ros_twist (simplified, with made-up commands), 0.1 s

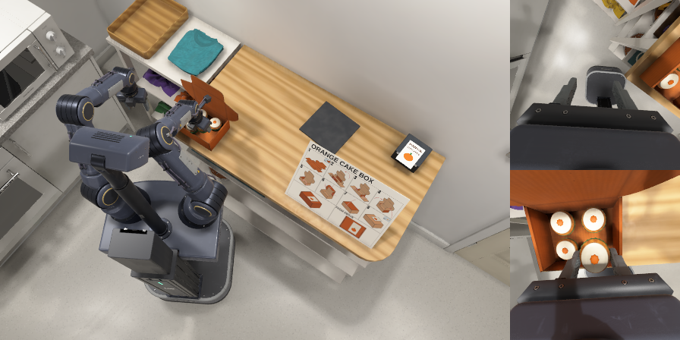R 421 -120 115, 21 -12 -97, -50 -86 0, 52. L 481 166 137, 0 0 -100, 0 -100 0, 66. Base. Camera -402 -407 1671, 38 3 -93, 7 -100 0

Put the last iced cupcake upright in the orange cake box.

right_twist: {linear: {x: 0.000, y: 0.002, z: -0.074}, angular: {x: 0.00, y: 0.00, z: 0.00}}
right_gripper: {position: 0.051}
left_twist: {linear: {x: 0.000, y: 0.000, z: 0.000}, angular: {x: 0.00, y: 0.00, z: 0.00}}
left_gripper: {position: 0.066}
cmd_vel: {linear: {x: 0.000, y: 0.000}, angular: {z: 0.00}}
